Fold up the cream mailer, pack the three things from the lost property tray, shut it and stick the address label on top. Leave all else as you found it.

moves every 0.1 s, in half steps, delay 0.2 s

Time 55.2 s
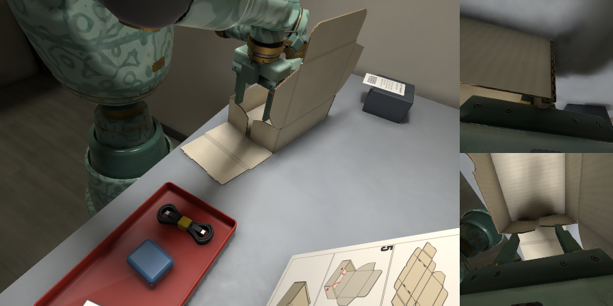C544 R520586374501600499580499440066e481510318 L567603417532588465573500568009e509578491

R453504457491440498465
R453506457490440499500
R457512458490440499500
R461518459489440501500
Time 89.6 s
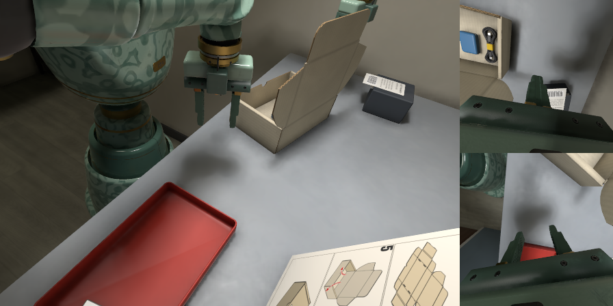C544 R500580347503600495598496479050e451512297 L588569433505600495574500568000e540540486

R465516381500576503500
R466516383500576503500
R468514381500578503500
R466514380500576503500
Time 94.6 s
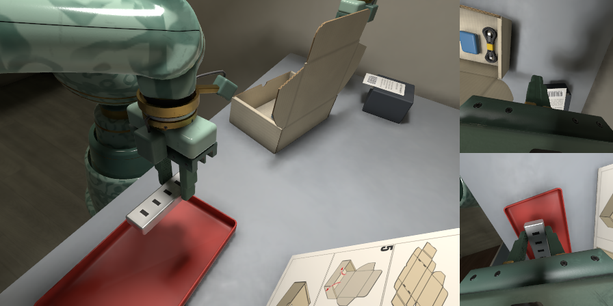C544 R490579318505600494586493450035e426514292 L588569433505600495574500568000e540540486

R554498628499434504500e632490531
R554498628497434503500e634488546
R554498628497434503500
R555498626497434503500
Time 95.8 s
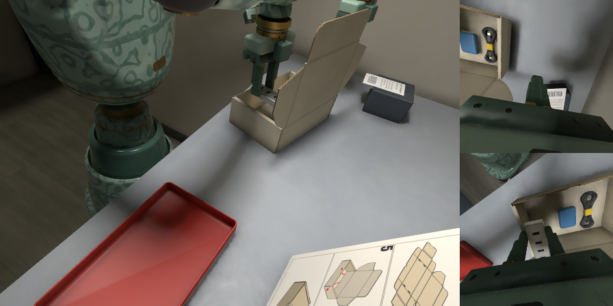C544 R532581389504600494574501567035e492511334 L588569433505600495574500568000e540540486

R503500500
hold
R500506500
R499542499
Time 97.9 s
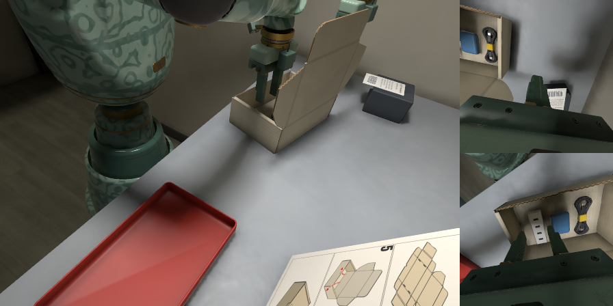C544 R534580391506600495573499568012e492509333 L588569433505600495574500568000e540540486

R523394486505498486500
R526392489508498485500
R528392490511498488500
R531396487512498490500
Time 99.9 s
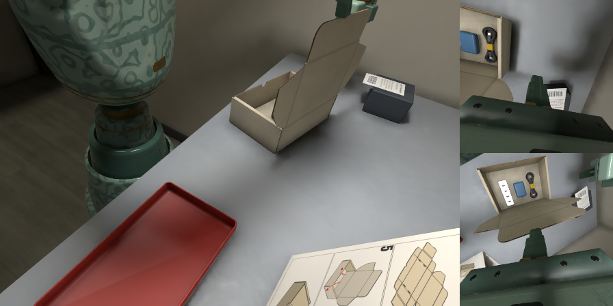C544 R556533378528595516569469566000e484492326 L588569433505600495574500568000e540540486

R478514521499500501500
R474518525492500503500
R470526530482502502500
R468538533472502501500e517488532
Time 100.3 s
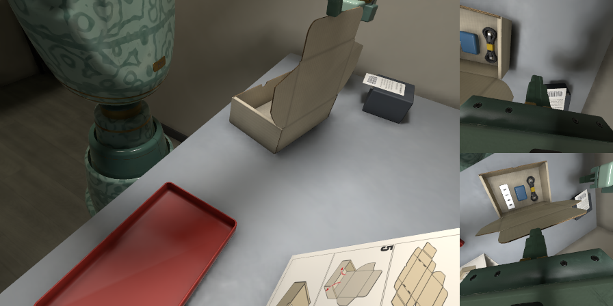C544 R552533383528595514569470566000e484491326 L588569433505600495574500568000e540540486

R465552536466504502500e526490548
R470572533463506502500
R476582527465506500500
R481580521470506500500
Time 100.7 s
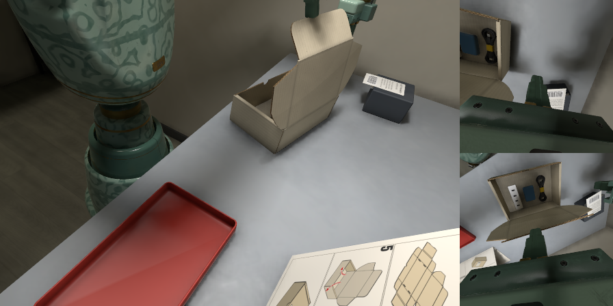C544 R545541390528596491571486569000e489488335 L588569433505600495574500568000e540540486

R487582515475506501500
R497580503485504502500
R509574490494502503500
R519562479
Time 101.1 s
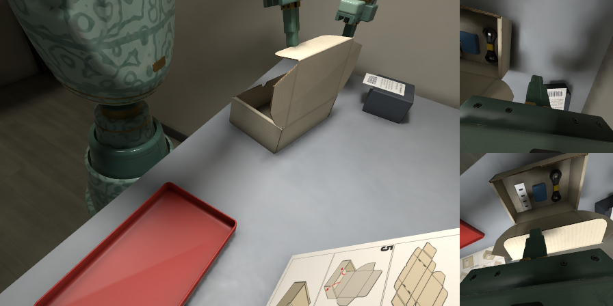C544 R542558393526592473573499568000e494491346 L588569433505600495574500568000e540540486

R517546472
R485502472506498500500
R449464470513496498500 L501498496497500500500
R430454458515496498500e450484406 L512486478485502502500
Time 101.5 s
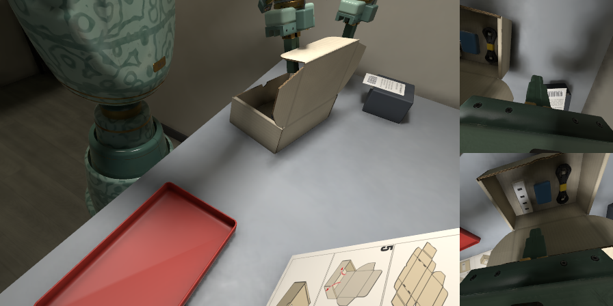C544 R543567388525593474573499568000e494496342 L588569433505600495574500568000e540540486

R428466445515496498500 L528476458471504506500
R433480431514496497500 L536474446465504509500
R440490424513496495500 L533480446466504507500
R451498417513496495500 L525492452475504504500
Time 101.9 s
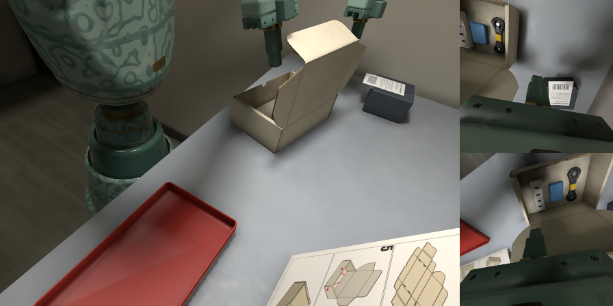C544 R529559377529595485571489570000e482494321 L593565425500597477575515565000e541538480

R466504415513496495500 L517506461485502502500
R492516414513498495500 L509508476
R512524419513498495500
R523526439508498497500
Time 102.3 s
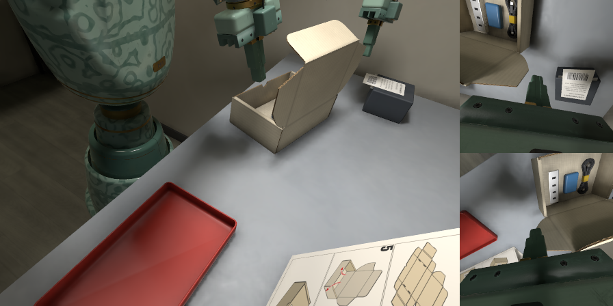C544 R521561359533594495568479570000e462499303 L597565417496594465575525561000e541536473

R525524463504498498500
R518514484
R507504495
L500500500
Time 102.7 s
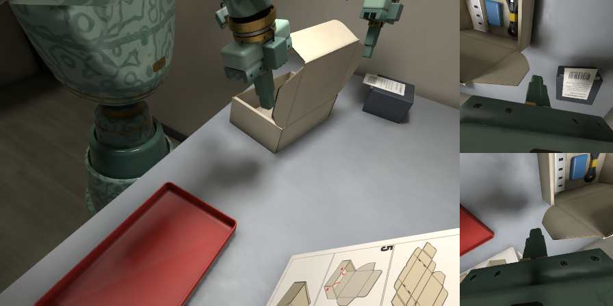C544 R526566350534594500567476570000e456504299 L597565417497594465575525561000e541536473

hold
hold
R505500507498500496500 L491498495497500497500
R508498512497500494500 L482498487496500496500
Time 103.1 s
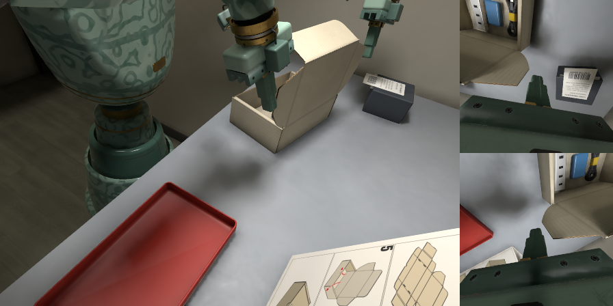C544 R526566350535594500567476570000e456504299 L597565417497594465575525561000e541536473

R509498514497500497500 L482500487497500497500
R510500509 L487500488
R506502508 L491500495
R499502510501500501500 L490500499500500503500
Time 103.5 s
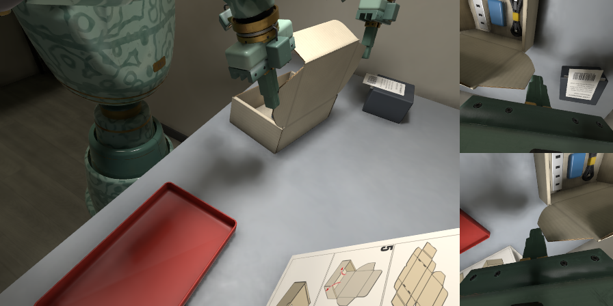C544 R528565352537593498566475571000e459504301 L594565415499593463576524561000e540539474

R495502514503500503500 L487500502502500504500
R494502516506498503500 L486500503503502506500
R492502520507498504500 L479500505505502507500
R491502524509500505500 L473502508505500507500
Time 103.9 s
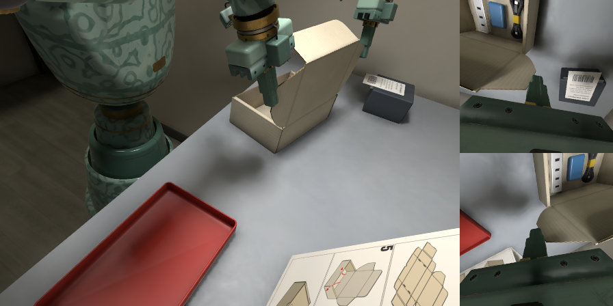C544 R527565354535594499567476570000e460504301 L593565416498594465575524561000e540540475

R492502533510500507500 L466502510506500508500
R493504540509498508500 L461502507508502512500
R498504547512498511500 L453504504509502514500
R504506549515500511500 L450504498512500514500
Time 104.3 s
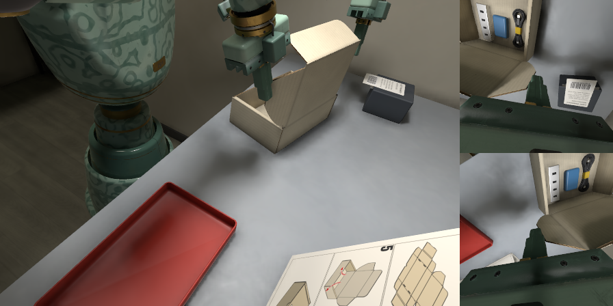C544 R524565360530595505568475569000e462504302 L587565419493595471574525563000e540540479

R509504552515500511500 L449504491512500514500
R515502549512500511500 L450502484512500514500
R523502543512500511500 L457502479512500514500
R526500534513500509500 L465500476512500514500
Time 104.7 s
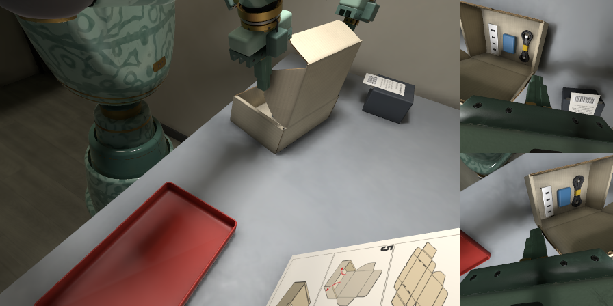C544 R526566370522597513570475567000e469506307 L576565417485597479572525565000e541538481

R517500520519500515500 L477502484516502518500
R502502510524500522500 L486502498522502523500
R492504509525500523500 L490504508524500524500e508446464
R489508512524500522500 L489508512524500522500e506450467
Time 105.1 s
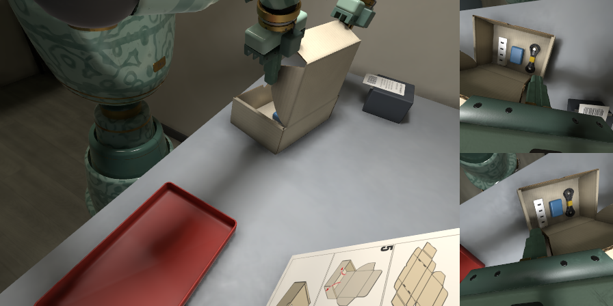C544 R529566375510596526573475563000e473510310 L571566415472596492569526568000e542531474

R488512513521500519500 L488510513521500519500e501462469
R488514513518500516500 L488512513516498515500e500476479
R488518513 L488516513e502496504
R487520515500500500500 L487520515500500500500
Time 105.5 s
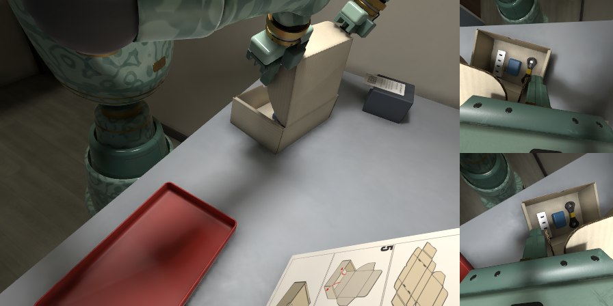C544 R527569378497591541577476559000e473515310 L569568417459591506565524572000e543523468

R488520513491500492500 L488520513493500493500
R491518510488500486500 L491522510488500489500
R493520507485500487500 L492522509485500487500
R495520506485500487500 L493522507485500487500
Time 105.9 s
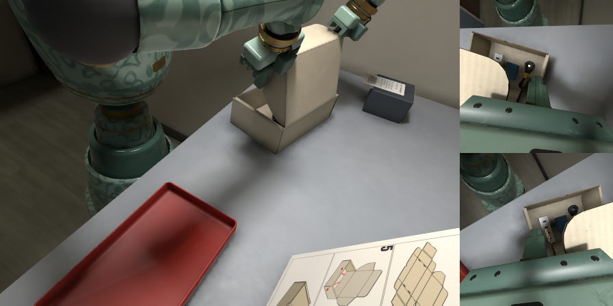C544 R524572380501593537576475560000e473516309 L566571420463593502566525571000e543527476

R496520507485500487500 L493522507485500487500
R495520506485500487500 L495522506485500487500
R496520504485500487500 L495522506487500488500
R496520504485500487500 L495522506487500488500
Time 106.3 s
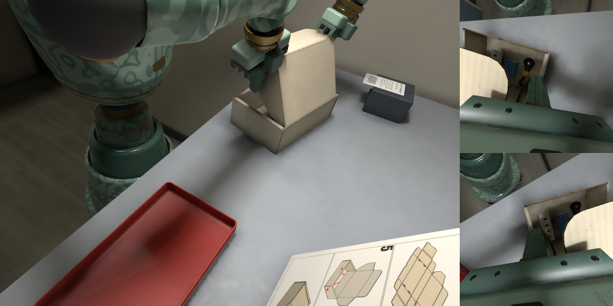C544 R523576382511596526573474563000e474515310 L565575421473596491569526568000e542535487

R496522504485500487500 L496522504485500487500
R499522504485500487500 L496522504487500485500
R499522504485500487500 L497522503487500485500e477542528
R497518503487500488500 L496520502487500488500
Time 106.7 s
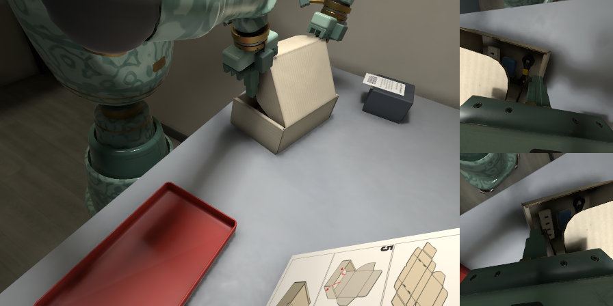C544 R522580383522597515570474566000e476514312 L564579423483597480571526565000e538542495

R499512501493500493500 L497514500491500492500
hold
L500502500
hold
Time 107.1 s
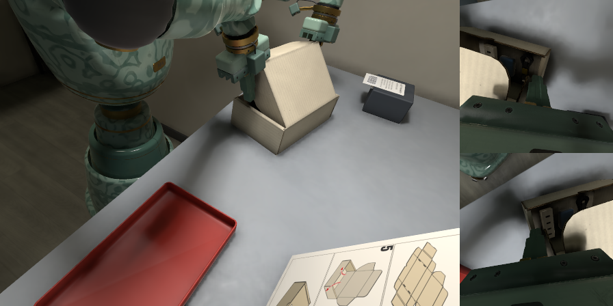C544 R522583383528596509569474568000e478514314 L564582423489596473573526563000e535548499

R499498499
R491488492 L497510506499500499500
R485470484500506503500 L495518512496500496500
R488438481505536518500 L495520514497500494500
R495416482509568535500 L496518513498500496500
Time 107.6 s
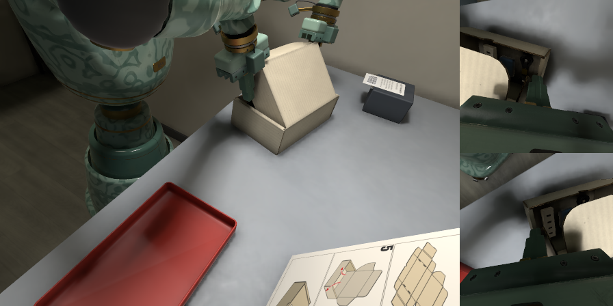C544 R520580381527596509570474567000e476512312 L563583424490595472573526563000e534549501

R504418496510586539500 L498514509497500497500
R510432512509592535540 L499510507
R520450529506594529540
R527468538503594527540
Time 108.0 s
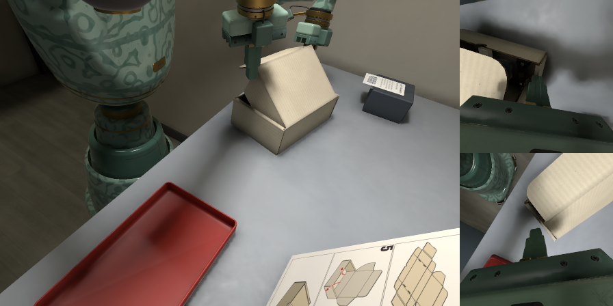C544 R521563380506600506599493515012e479505316 L563586426493595470574526563000e532551504

R533484544501592525540
R536500546504588525500
R532524542505574521500
R527540533504558517500e521548530
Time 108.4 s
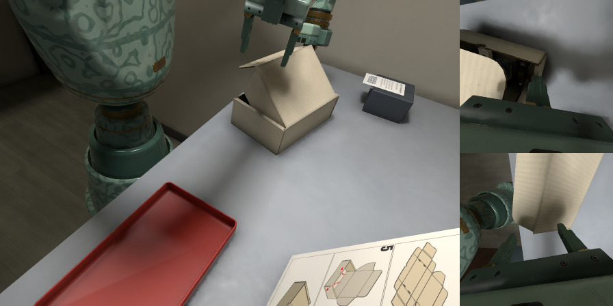C544 R528559389491599510585512448080e488506327 L562586426493595470574526563000e532551504

R515532519500532508500e512536519
hold
R500500500
R501500499501500499500
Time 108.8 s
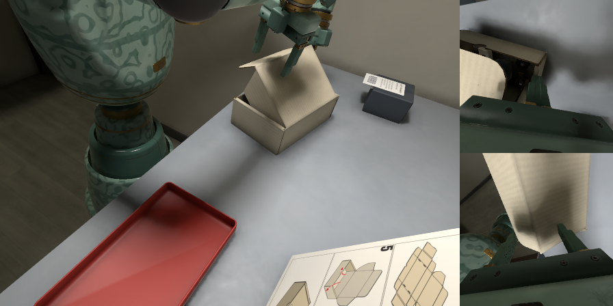C544 R531565394487598514566519428080e491513332 L563586426493595470574526562000e531551504

R501502499
R499514501499500499500
R497528503496500496493
R500530500487500488500
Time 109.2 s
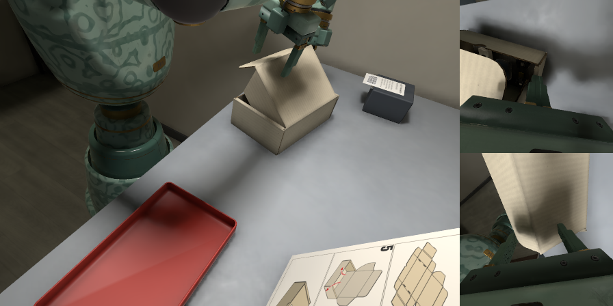C544 R531566394487598514566519428080e491513331 L562586426492595470574526562000e531551504

R503524497478498480493
R503518497473498476500
R503518497475500477492
R504518496476500476500
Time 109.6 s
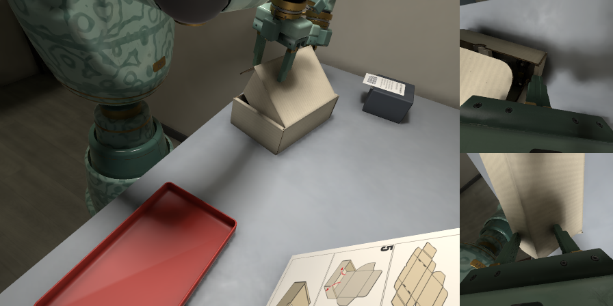C544 R531572393500600500568500427066e492512333 L562586426493595470574526563000e531551504

R504516496476500476494
R503514497476500478500
R503514497479500481497
R503516497482500484500
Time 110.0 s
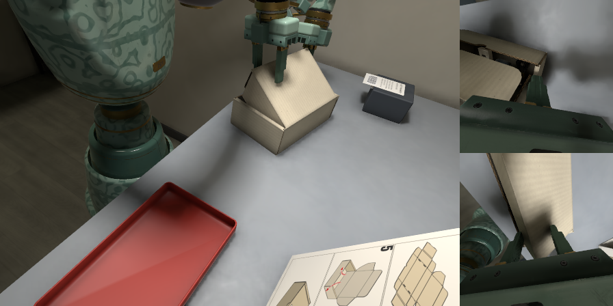C544 R532575393517597482566475429053e494509337 L562586426493595470574526562000e531551504

R501516499485500487500
R499516501485500489500
R496516502487500491500
R494520503488500489500
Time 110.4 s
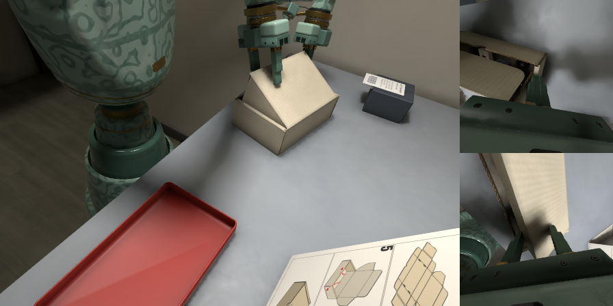C544 R532578393527592471563460433050e496508343 L562586426492595470574526562000e531551504

R493524505490500491514 L503500503
R492520509501502501500 L507490507
R489514512516502515521 L519472515501502496500
R487508515525500523500 L542448519505516477500
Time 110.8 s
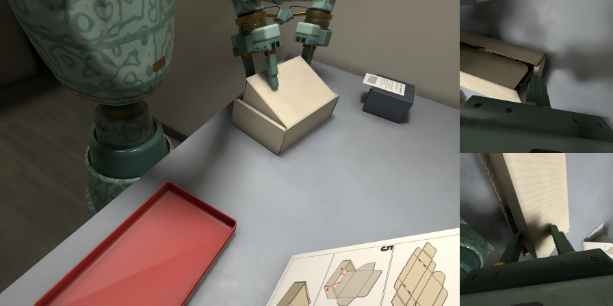C544 R531582394532588466560453435065e498509347 L563585427492595470574526562000e532551504

R487504515528498526500 L563434525511532458500
R488508513528498526500 L566446525513538450500
R492510509528500526500 L559466524513540447540
R495512506524500524500 L551486522514540446540
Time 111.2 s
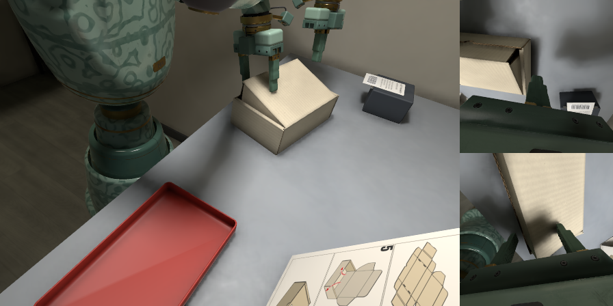C544 R528583397516597483566477429077e495514340 L574574431512596475588502548000e534545505

R496516504519500520500 L545498519513538447540e477532517
R497518503515500513503 L542502519513538447515
R499516501509500508500 L540502518513538447500
R499514501504500504500 L540500518513540444500
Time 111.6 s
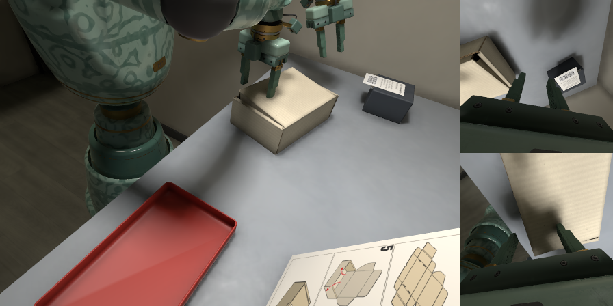C544 R527586398502600497568497427077e493520336 L585572435542588476591462519048e530550509

R500510500 L539500517512540446500
L540500515512538446500
L540502512510536447500
L541512505507532447500
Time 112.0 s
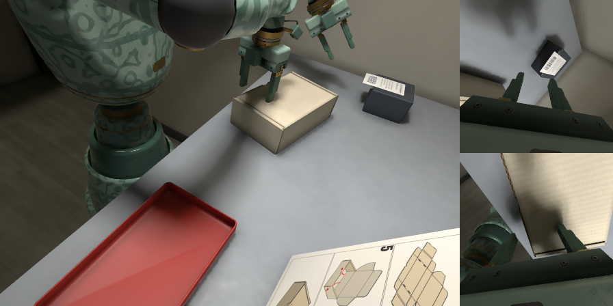C544 R527588398501600499568499427079e493522336 L593572439566568467569428491048e523554518

L541522500503526452500
L534528493495516463500
L526528489492506476500
L514520491
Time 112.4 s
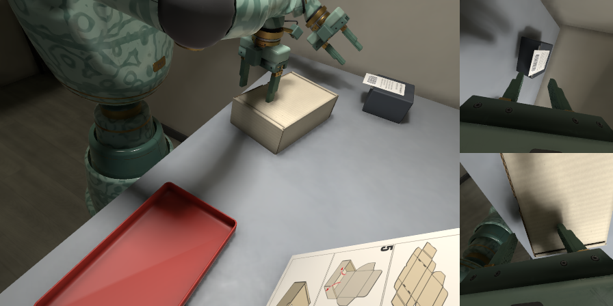C544 R527588398501600499568499427079e493522336 L602576439578544455538410478048e517557523

hold
hold
hold
hold
hold
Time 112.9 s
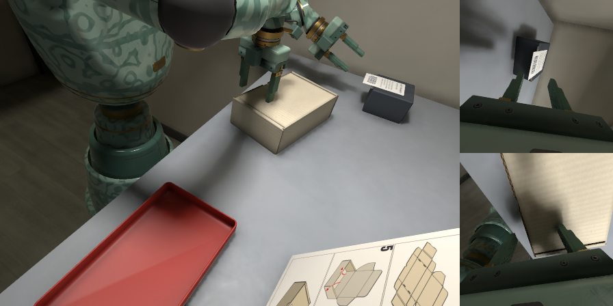C544 R527588398501600499568499427079e493522336 L604578438580539454534408480048e516560521

hold
L501502499
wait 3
L519508491499500499500
L540518480497500497500
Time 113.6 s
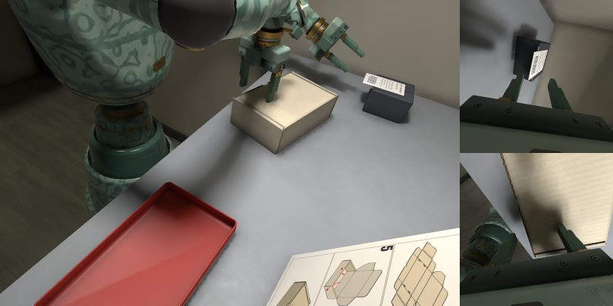C544 R527588398501600499568499427079e493522336 L604579438580539454534408480048e516560521

L550524475
L546522477500500497500
L536516481
L523510486
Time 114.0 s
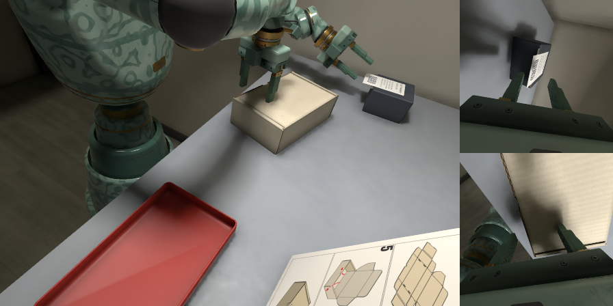C544 R527588398501600499568499427079e493522336 L613583433580537453532407481048e520561513

L511504494
hold
hold
L500502500500500500460
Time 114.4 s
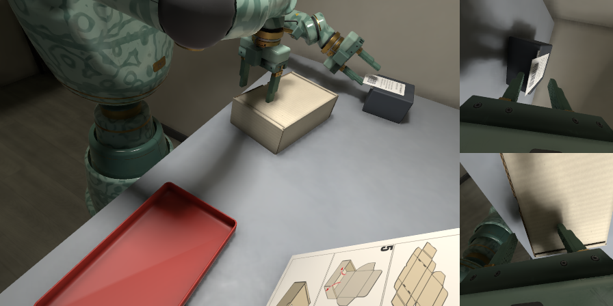C544 R527588398501600499568499427079e493522336 L616584431580537453532407481048e522562509

L500502500500500500460
L500500500500500500460
L500498500500500500484
hold
L500500500
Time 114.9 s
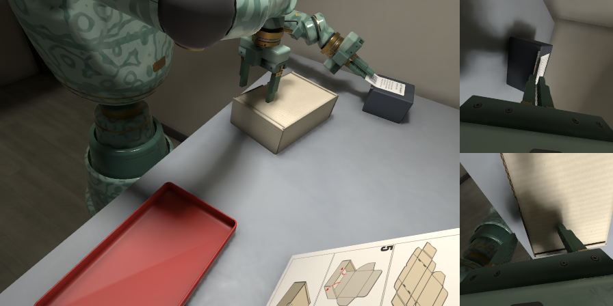C544 R527588398501600499568499427079e493522336 L616585431580537453532407481000e522562509

hold
hold
R498476493500490500500 L496488502
R498452485499478499500 L488470508
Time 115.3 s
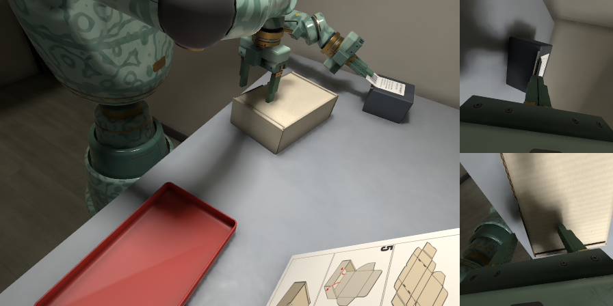C544 R527588398501600499568499427079e493522336 L616584431580537453532407482000e522562509

R495452476497464497500 L461444522
R492470471496452499500 L435428530
R494484465496444499500 L420436519500504500500
R494490462496440499460 L412454501500508500500
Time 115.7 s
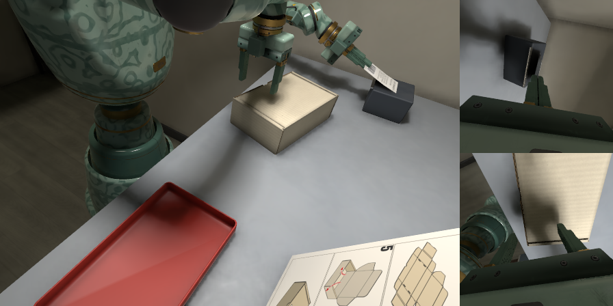C544 R526579393502600497584497446079e491514332 L609574435580537454532407481000e519559518

R495490461494438497460 L403470476500512500500
R495490461494438497460 L397482455499516499500
R493490461496438499460 L394492441499518499500
R494490462496440499500 L394494433499518499500
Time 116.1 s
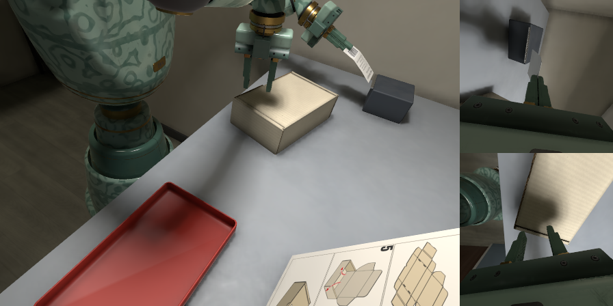C544 R525577385506600495599494489031e487508326 L588567432577537447530407479000e514558525

R494492462494440497500 L394494433499518499500
R494492462494440497500 L395496434497520497500
R494490462496438499500 L395498434499518499500
R494490465496440499500 L396500433499516499500
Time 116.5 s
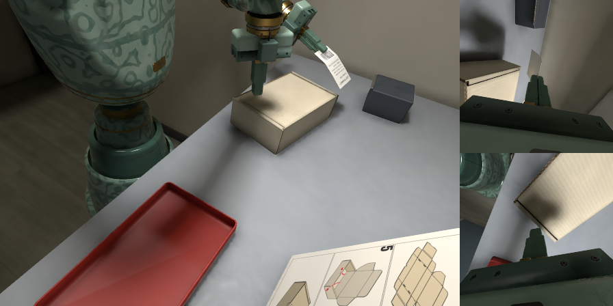C544 R524575377510599495594493534000e482503320 L565566418569535437526406476000e511564521

R493492469496452499500 L402506432499512499500
R496494478499466499500 L411512438
R499498489500482500500 L434510454499504501500
L460508469500502500500
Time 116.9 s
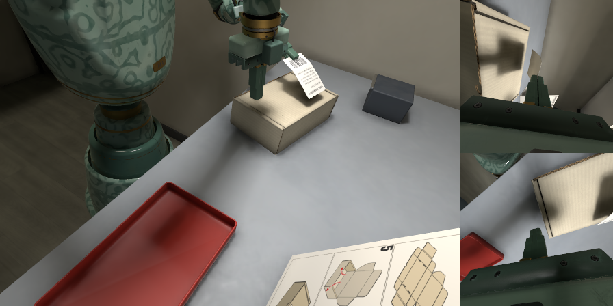C544 R523574370512599497575493566000e477500314 L544567404564534431523406475000e505575509

L482504487
L493502496
L499500499
hold
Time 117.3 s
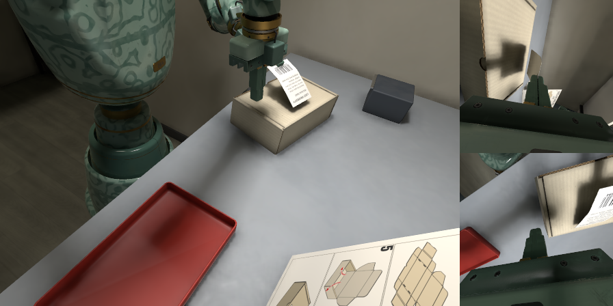C544 R523574370512599497573493568000e476500314 L539568400564534431523406475000e502579505

hold
hold
hold
L500500503
hold
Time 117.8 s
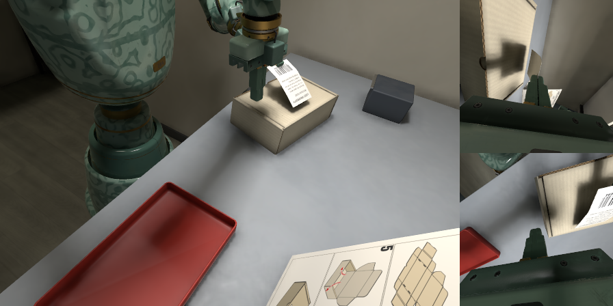C544 R523574370512599497574493567000e476500314 L539568400564534431523406475000e502579505

hold
hold
R525498512503500503500 L504514496
R552496526506498505500 L507528493
R565496532507498507500 L504534496501498501500
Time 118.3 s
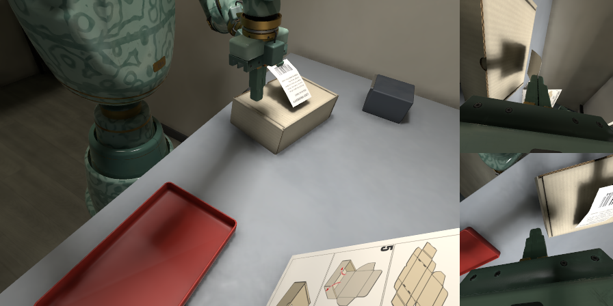C544 R523574370512599497574493567000e478500315 L539568400564534431523406475000e502579505

R564496531507500507500 L497532503502500504500
R558498531507500507500 L492530506504500504500
R557504533507500507500 L492530509506500505500
R554510533505500507500 L493526507507500507500
